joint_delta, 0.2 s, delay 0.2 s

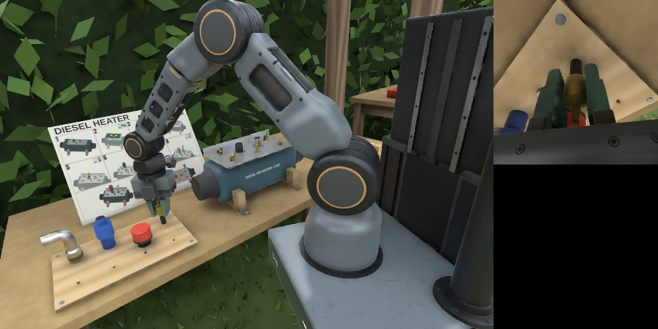R joints 37 33 103 0 44 67, 427 -275 44, 0 0 -100, -97 24 0, 21. Torso joints 412. Base. Camera 308 394 429, -17 -90 -40, -97 22 -8

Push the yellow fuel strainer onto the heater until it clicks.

R505456501500543502479 B500500500
